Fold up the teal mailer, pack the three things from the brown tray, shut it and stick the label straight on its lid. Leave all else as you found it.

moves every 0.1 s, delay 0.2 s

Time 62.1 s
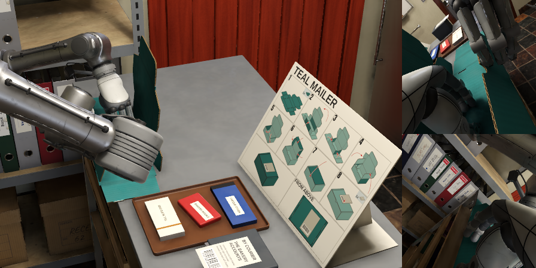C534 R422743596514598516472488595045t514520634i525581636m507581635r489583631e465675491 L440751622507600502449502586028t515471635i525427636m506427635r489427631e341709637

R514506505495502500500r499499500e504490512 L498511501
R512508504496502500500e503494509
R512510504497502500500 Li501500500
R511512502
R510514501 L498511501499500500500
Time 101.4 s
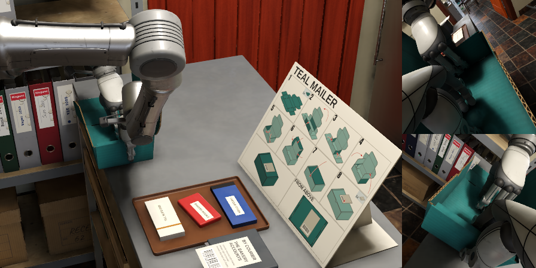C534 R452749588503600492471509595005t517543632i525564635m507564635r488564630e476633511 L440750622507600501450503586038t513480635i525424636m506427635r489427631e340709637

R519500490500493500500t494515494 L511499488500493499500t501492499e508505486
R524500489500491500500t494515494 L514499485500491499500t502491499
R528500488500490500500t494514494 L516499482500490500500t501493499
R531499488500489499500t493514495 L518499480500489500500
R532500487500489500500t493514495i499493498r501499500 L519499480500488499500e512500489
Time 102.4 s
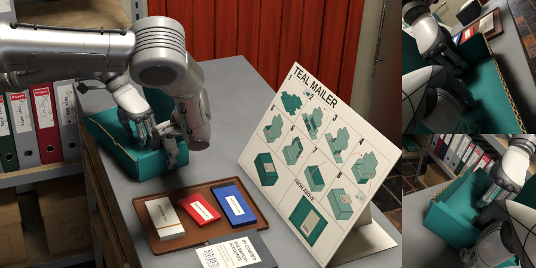C534 R479749578506600494442508581005t517543633i525564636m506564635r489564630e477634505 L456750606507600503424503565029t515472634i525427636m506427635r489427631e349711627

R515499495500494499500t493514494 L509499489500494499500e510494502
R510499497500496499500t493514494 L505499492500496499500e507495503
R505499498500497500500t493514494 L503501496500497499500e506495505
Rt493514494 L500508499e504495506
R499499500t493514494 L499511500e502497503
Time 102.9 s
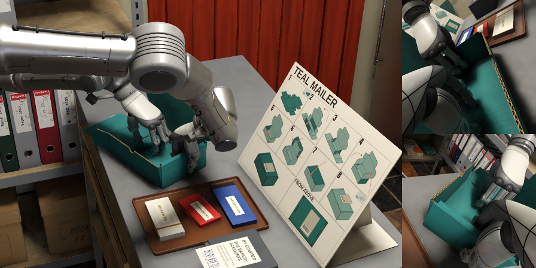C534 R490749574507600495431508572005t517543633i525564636m506564635r489564631e476637506 L463750599506600504416503554028t515472635i525427636m506427635r489427631e354709627

Rt493515494 L498512501e501500500
Rt493515494 Le500502498
Rt493515494
Rt493515494 Li500500499
Rt493515494
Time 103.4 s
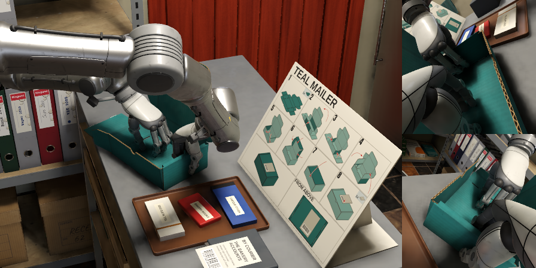C534 R490749574507600495430508571005t517542633i525564636m506563634r489563631e476638506 L464751598506600505415503553029t515472634i525427636m506427635r489427631e355707629

Rt493515494 Lt500499500
R499496500t493515494
Rt493515494
Rt493515494
R499497500t493515494 Li500500501
Rt493515494 Lt500499501
Rt493515494
Rt494521491i499490496m500492496r500498500 L497507501
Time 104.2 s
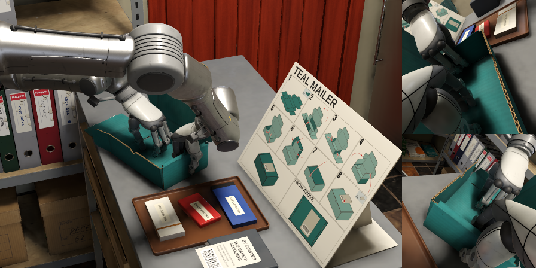C534 R490749574507600495430508571005t517542633i525564636m506563634r489563631e476638506 L464751598506600505415503553029t515472634i525428635m506427635r489427631e356707629

Rt494523490i498489496 L497501501
Rt494523490 L497498500499500499500i500499500
R498497500499498499500t493523490r500497499 L496498499499499499500
R496498500499497499500t493522490 L494498497500497499500
R495499500500497500500t493522490 L493499497500497500500
R496500500500498500500t493522490i499488496 L494503497500498500500
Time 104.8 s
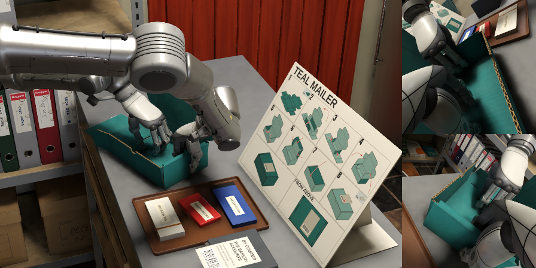C534 R491748574507600495429509570004t517543633i525564635m506563634r489563631e476637506 L463750598506600504415503552028t515471635i525427636m506427635r489427631e354708629

R498501500t493522490 L497509499t500501500
R499501500t492522490 L498512500
R499501500t492523490i498489496 L498512500
Rt492523490
Rt492523490
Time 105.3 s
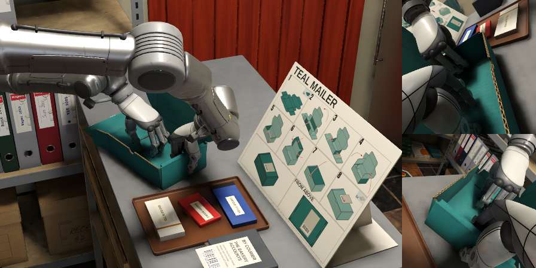C534 R490749574507600495427509568004t517543633i526564636m506563634r489562631e476638507 L462751597506600505413503549028t515472634i525427636m506427635r489427631e353709628

Rt492523489
Rt492523489
Rt492523489 Li500501500
Rt495512495i499494498m500496498r500499500
R499499501t500500501i500499500m500499500r500499500
Rt500499500i500501500m500501500r500501500 Lt500499500
hold
Rt500500499i500501500m500502500r500502500
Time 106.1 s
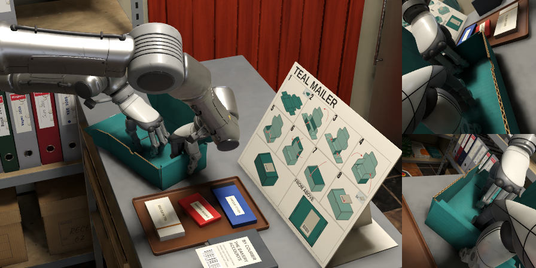C534 R489749574507600495427509568005t517542633i525564636m506563634r489561631e476638507 L462751597506600505413502549029t515472634i525427636m506427635r489427631e354709627

Ri500501500r500502500
Rt499496500i500505500m500505500r500506500
Rt498489500i499509499m500509500r500510500
Rt497484501i499513499m500512501r500512501
Rt497485501i499515499m500513501r500512501
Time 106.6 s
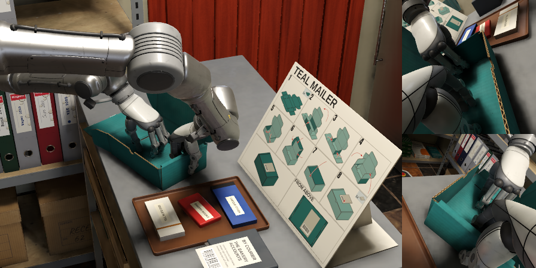C534 R489749574507600495427509568014t517538633i526569636m506567634r489566631e476638507 L462751597506600505413503549029t515472634i525427636m506427635r489427631e353709627

Ri499513499m500510501r500509500 Li500501499
Rt499495500i500505500m501507500r500506500
Ri500498501m501504500
Ri501495501 Lt500499501i500499500
Li500499501
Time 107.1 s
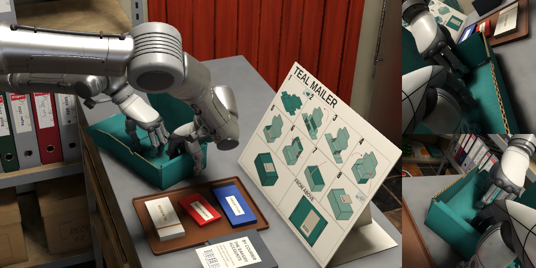C534 R489749574507600495427509568047t514521634i524586634m506583635r489581631e476638507 L462751597506600505413503549028t515472634i525428635m506427635r489427631e353709627

Ri500496500m500498500
Rm500496500
Ri500496500
R500490499
R499472498
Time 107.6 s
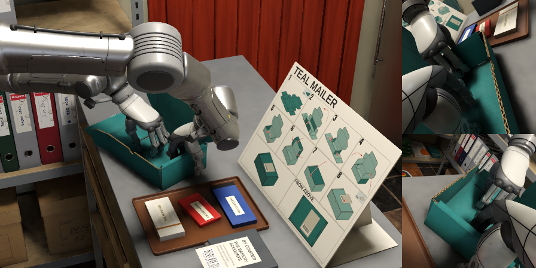C534 R489749574507600495427509568046t514520634i525582636m507583635r489582631e476638507 L462751597506600505413502549028t515471634i525427636m506427635r489427631e354709627

R498459497i500498499e505473487
R496457497e503475482
R498465491502502504500e503483478
R502479481506505509500i500501500
R504496477507507510500
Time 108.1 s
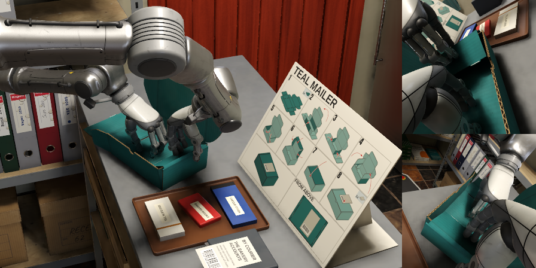C534 R488732572507600496428508568043t514520634i525579635m507581635r489582631e478625498 L462751597506600505413502549028t515471634i525427636m506427635r489427631e354709627

R504508482506506507500i500502500 Lt500500501
R502511491503503504500
hold
R499501501i500500501
R499500501500500500500 Lt500499500
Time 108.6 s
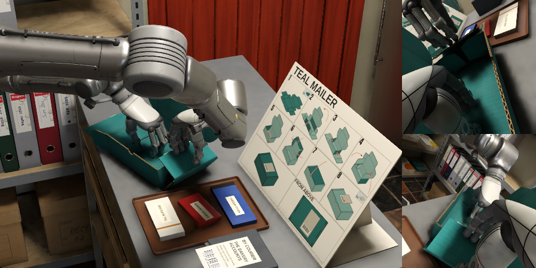C534 R489731564495600505434493575044t514520634i525581635m507581635r489582631e478630487 L462751597506600506413502549029t515472635i525427636m506427635r489427631e354709628

hold
hold
hold
R503501491512501501500
R506503483524502503500i500501499
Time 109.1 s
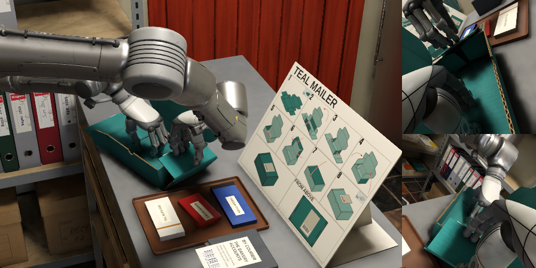C534 R489732564495600505434493575044t514520634i525581636m507581635r489582631e478631487 L462751597505600505413502549028t515472634i525427636m506427635r489427631e354709628

R509508481528503512500
R509512487528502520500i500501500
R505514496526501522500
R500513502523500519500i500499500
R494509507516500513500 Lt500499500
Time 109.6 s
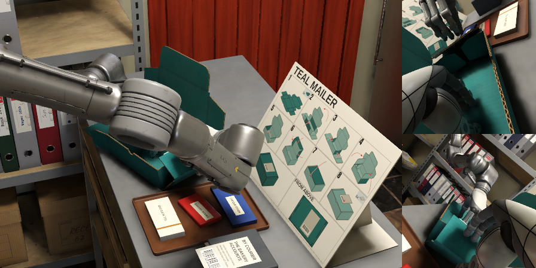C534 R492734559480589542441455567045t514520634i525582635m507581635r489582631e473650474 L462751597506600506413502549028t515472634i525427636m506427635r489427631e354709628

R490505510509501508500
R489499512502501502500
R489495512495500496500
R489492512490500491500e512467489 Lt500499500
R488492512486500487500e513461489
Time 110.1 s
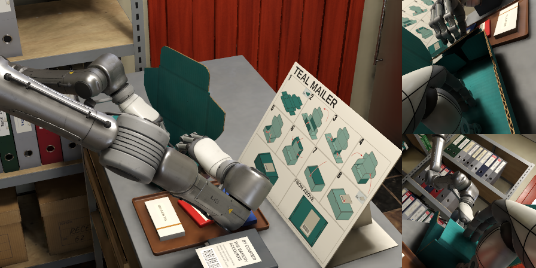C534 R489737563463569562454428553044t514520634i525581635m507581635r489582631e468669481 L462751597506600505413502549029t515472634i525427636m506427635r489427631e354709628

R487493513484499485500e512462495
R488494513485499486500
R493495508491500492500t500502500
R498497503497500497500
Rt500503500 Lt500498501
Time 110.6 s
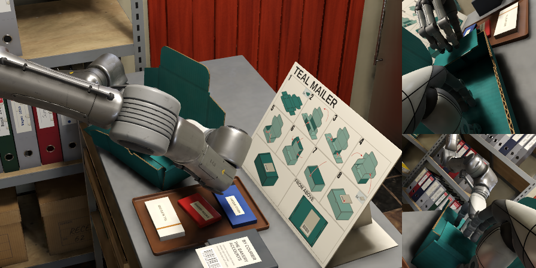C534 R483735569481589541440456567046t513519634i525581635m507581635r489582631e474650476 L462751597506600505413503549029t515472634i525427636m506427635r489427631e354709628

hold
Rt500503500
hold
R499501501
hold
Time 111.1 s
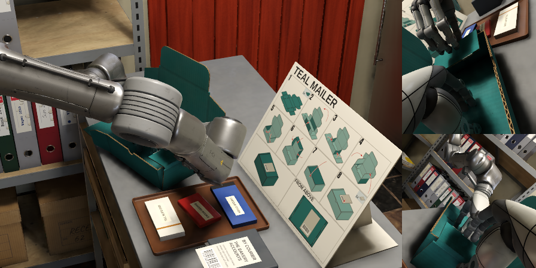C534 R483734570483591539439459568045t514520634i525581635m507581635r489582631e474648476 L462751597506600505413502549028t515472634i525427636m506427635r489427631e354709628

R499501501
hold
Lt500499500
hold
R500502502498500500500t500498500i500504500m500503500r500503500
R501505504496500498500t499494500i500507500m500507500r500507500
R502507506493499496500t499491500i500507501m500507500r500507500
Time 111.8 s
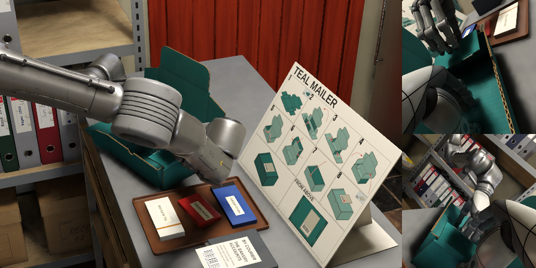C534 R483735570483591539439459568044t514521634i525581635m507581635r489582631e474648476 L462751597505600505413502549028t515472634i525427636m506427635r489427631e354709628

R502506508489499495500t499492499i500505500
R502504509487499494500t499496500
R504503509486499493500t500499500
R504503507488499494500t500501500m499499500
Li500500499
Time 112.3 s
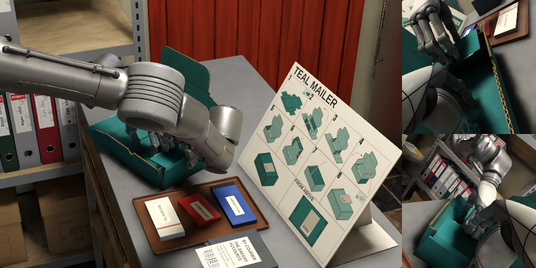C534 R484738572489596524436475573062t512512634i525589635m507590635r489589631e476643485 L462751597506600505413502549028t515472634i525427636m506427635r489427631e354709628

Rt500501500i499499500m499497500 Lt500499500
Rm499496500
Ri500499500
Rt500501500m499498500r500499500 Li500500501
R502503502496500499500t501504500i500495500m500495500r500496500
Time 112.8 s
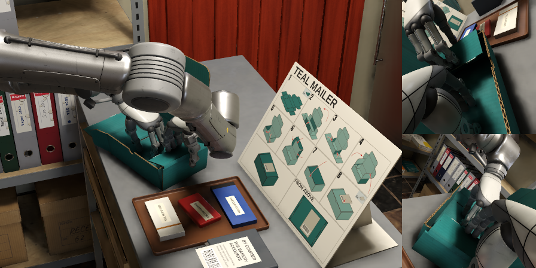C534 R485738574494599514434485574062t512513634i525590635m507591635r489589631e477639491 L462751597506600505413502549028t515471634i525427635m506427635r489427631e354709627

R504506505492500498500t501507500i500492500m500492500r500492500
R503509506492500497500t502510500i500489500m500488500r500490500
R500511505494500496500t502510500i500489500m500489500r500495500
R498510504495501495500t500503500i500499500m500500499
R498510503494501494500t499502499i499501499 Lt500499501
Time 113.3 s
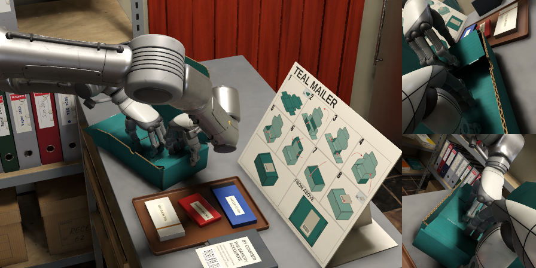C534 R486740575496600506434493574049t513519634i525583635m507585635r489582631e477638497 L462751597506600505413503549028t515471634i525427636m506427635r489427631e354709627

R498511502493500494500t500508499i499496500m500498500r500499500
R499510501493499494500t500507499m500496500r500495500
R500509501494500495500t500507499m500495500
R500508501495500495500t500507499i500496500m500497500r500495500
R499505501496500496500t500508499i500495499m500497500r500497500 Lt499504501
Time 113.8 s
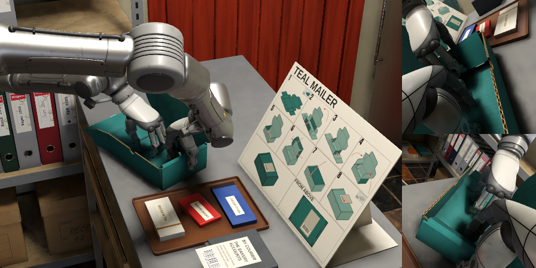C534 R486746576506600494434508575037t514525634i524577635m507580635r489579631e477636504 L462751597506600505413502549028t515471634i525427636m506427635r489427631e354709627

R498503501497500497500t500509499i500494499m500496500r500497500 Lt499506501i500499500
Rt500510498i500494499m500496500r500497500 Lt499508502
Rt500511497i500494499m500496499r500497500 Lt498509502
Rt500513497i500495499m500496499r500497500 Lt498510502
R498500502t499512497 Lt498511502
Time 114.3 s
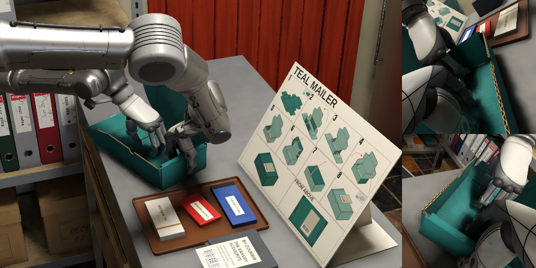C534 R487749575513598488435518574027t515530634i524571635m506575635r489572631e476635509 L462751597506600505413503549022t516466633i525428635m506427635r489427631e353709627

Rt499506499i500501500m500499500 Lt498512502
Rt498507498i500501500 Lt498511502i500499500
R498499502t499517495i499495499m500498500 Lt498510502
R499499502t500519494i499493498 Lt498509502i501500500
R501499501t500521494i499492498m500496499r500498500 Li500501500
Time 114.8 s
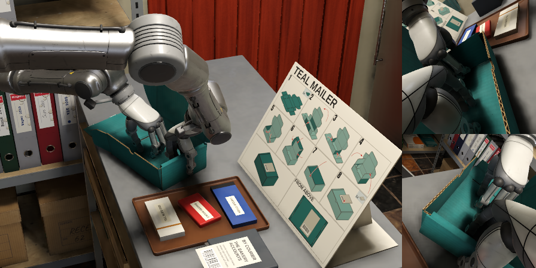C534 R487749575513598488435518574024t515530634i525570634m506572634r489569631e476635509 L462751597506600505413503549028t515471634i525427635m506427635r489427631e353709627

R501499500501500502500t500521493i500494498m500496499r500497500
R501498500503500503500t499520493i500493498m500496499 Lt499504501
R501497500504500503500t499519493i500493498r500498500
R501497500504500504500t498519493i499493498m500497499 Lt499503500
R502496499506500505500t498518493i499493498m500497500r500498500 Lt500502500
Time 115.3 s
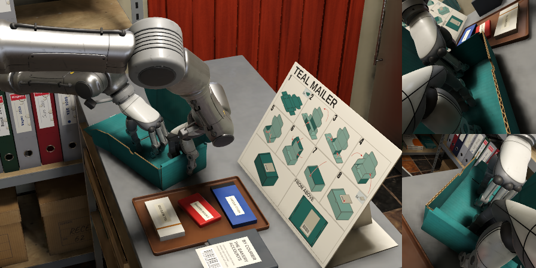C534 R489749574510599490435514574010t517539632i524563633m506566633r489567631e476637506 L462751597506600505413502549031t514475635i525427635m506427635r489427631e354709627

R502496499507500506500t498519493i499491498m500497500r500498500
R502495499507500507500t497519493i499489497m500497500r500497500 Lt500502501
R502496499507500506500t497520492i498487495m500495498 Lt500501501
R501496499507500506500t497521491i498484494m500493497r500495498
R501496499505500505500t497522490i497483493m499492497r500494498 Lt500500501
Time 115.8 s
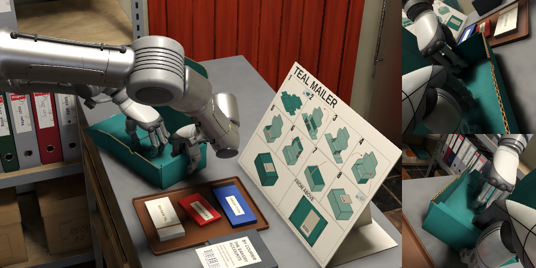C534 R490749573501600500434500575005t518543632i525563634m507564634r489565632e476642501 L462751597506600505413502549031t515474634i525427635m506427635r489427631e354709627

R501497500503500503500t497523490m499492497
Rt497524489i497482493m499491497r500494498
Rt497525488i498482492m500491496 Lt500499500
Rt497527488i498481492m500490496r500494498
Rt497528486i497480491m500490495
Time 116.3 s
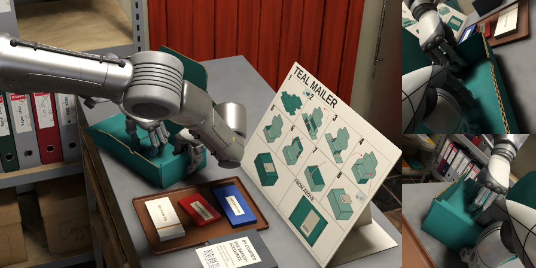C534 R490748573494599508434490574004t518543632i524562635m506563634r489564632e476647497 L462750597506600505413502549030t515473635i525427635m506427635r489427631e354709627

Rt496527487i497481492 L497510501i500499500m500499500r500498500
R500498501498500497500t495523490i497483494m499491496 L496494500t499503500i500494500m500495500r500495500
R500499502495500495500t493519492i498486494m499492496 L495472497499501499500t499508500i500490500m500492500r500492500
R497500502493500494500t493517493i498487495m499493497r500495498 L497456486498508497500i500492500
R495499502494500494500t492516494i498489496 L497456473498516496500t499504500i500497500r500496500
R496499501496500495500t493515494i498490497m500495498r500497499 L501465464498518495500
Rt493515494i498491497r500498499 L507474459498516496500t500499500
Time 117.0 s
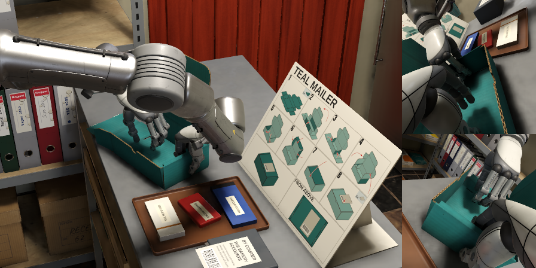C534 R490749574499600502434498575004t517542633i525561635m506562634r489562631e476643500 L461741594507600503415504553044t514479634i525418635m506420635r489420631e354707630

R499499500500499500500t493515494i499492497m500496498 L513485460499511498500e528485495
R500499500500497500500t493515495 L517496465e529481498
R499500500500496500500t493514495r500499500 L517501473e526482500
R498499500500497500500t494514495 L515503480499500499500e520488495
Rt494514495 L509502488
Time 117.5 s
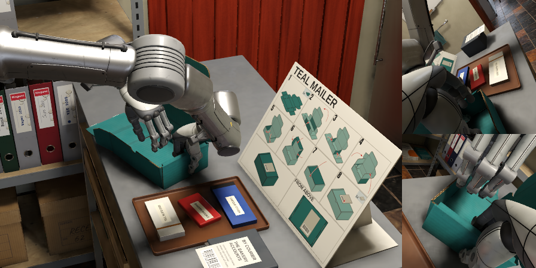C534 R490748574503600499431503573005t517541633i525561635m506562634r489561631e476641502 L468729572513599499430509571045t514480634i525419635m506419636r489418631e370698630

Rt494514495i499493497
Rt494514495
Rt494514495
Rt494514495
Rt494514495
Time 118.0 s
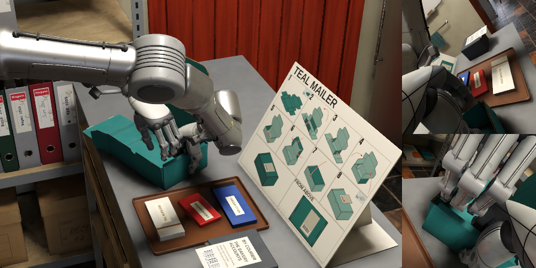C534 R490748574503600499430503572005t517541633i525561635m506562634r489562631e476641502 L471730568513599499430510571045t514480634i525419635m506419636r489418631e372697628

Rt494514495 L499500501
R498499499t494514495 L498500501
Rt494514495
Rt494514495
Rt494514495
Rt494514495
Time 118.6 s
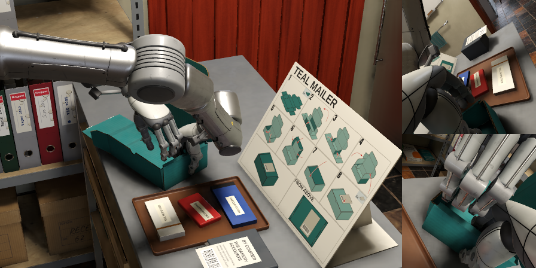C534 R490749574503600499430503572005t517541633i525561635m506562634r489562631e476641502 L471731568514599499430511571045t514480634i525419635m506419636r489418631e372697628

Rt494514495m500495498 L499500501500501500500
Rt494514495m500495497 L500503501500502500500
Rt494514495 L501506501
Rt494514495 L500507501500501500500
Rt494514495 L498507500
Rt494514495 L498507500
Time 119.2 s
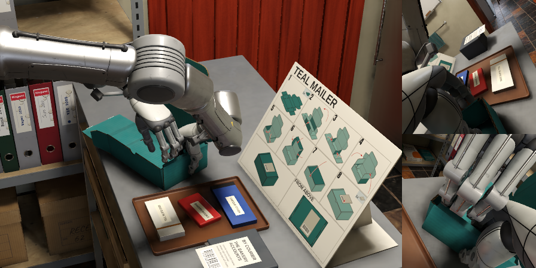C534 R490749574503600499430503572005t517541633i525561635m507562633r489562631e476641502 L472733569513599498432510572045t514480634i525419635m506419636r489418631e372697628

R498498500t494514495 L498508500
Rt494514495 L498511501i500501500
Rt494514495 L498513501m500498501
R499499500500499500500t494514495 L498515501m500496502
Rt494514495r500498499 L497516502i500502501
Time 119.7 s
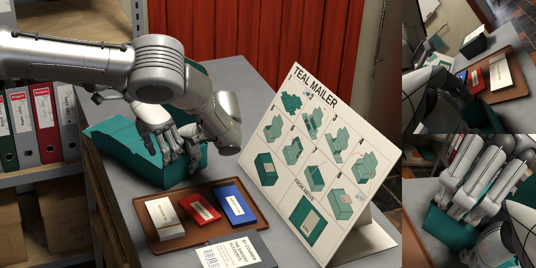C534 R490749574503600499430503572005t517540633i525561635m507561633r489562631e476641502 L472735568515599497432513572044t514480634i525418635m506422633r489418631e371698628

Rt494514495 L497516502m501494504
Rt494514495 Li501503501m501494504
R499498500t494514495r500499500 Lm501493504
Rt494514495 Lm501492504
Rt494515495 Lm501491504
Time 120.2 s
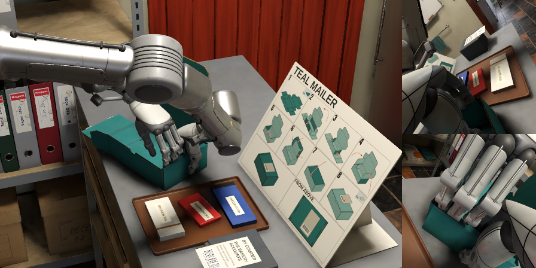C534 R490749574503600499430503571005t517540633i525561635m507561633r489561631e476642503 L472735568516599496432515572043t514480634i525418635m506422633r489418631e371698628

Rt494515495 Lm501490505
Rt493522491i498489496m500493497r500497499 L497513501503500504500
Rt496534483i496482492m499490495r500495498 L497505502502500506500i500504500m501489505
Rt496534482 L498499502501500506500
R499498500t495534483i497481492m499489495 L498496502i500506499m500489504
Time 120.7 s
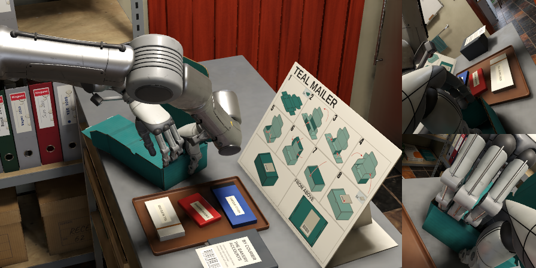C534 R490749574503600499430503571004t517541634i525561635m507561633r489561631e476642503 L472735568516599495432514572044t514480634i525417636m507421634r489418631e371698628

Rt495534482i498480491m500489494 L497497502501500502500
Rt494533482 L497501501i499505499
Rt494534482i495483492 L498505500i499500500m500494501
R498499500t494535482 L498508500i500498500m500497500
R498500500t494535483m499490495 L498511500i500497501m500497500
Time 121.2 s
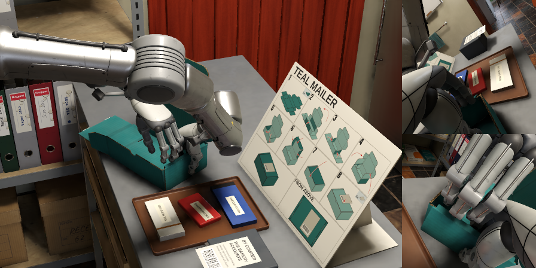C534 R490749574503600499430503571003t517540633i526560635m507560633r489561631e476641502 L472734569512599495432512572045t514480634i525422635m507415638r489418631e372697629

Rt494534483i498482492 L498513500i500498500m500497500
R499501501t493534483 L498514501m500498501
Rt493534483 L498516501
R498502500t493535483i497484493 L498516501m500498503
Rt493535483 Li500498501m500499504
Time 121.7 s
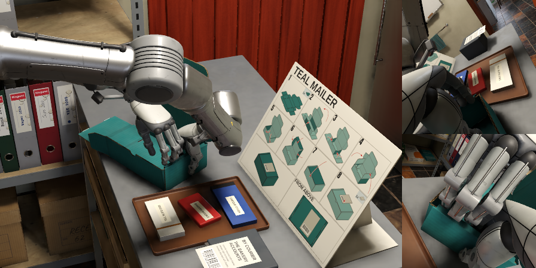C534 R490749574503600499429503571003t517540633i525560635m507560633r489561631e476642503 L472735569514599494432514572045t514480634i525420635m506416634r489418631e371697628

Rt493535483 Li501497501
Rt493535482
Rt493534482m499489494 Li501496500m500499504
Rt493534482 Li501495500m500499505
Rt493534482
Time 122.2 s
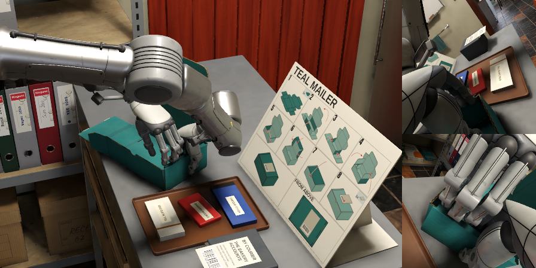C534 R490749574504600499429503571003t517541633i525560635m507560633r489561631e476642503 L472735569515599494432515572044t514480634i525421635m506417634r489418631e371698628

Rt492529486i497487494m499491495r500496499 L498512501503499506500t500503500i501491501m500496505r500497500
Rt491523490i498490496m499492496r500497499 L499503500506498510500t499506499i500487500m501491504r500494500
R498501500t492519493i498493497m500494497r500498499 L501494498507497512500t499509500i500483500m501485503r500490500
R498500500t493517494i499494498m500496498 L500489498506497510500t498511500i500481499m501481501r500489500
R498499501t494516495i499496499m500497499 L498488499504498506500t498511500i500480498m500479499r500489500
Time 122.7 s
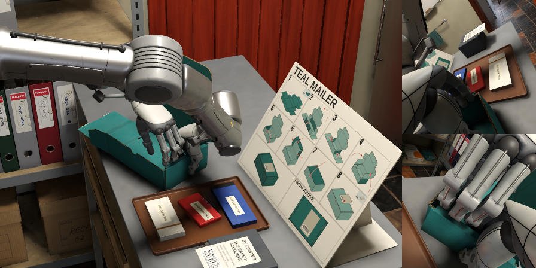C534 R490749574503600499429503571004t517539633i525559634m506560632r489560631e476642503 L472735569508600498430507571053t513483634i525414635m507415637r489414631e373696628

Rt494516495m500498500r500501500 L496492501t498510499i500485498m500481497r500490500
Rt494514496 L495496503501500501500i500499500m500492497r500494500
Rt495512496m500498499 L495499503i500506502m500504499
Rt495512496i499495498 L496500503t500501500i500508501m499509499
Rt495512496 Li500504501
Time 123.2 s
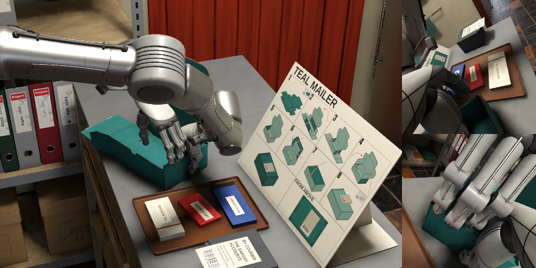C534 R490749574503600499430503571005t517540634i525561635m507561633r489561631e476641503 L471731569501600503428499569089t511497633i525394634m507391635r489400632e377693627

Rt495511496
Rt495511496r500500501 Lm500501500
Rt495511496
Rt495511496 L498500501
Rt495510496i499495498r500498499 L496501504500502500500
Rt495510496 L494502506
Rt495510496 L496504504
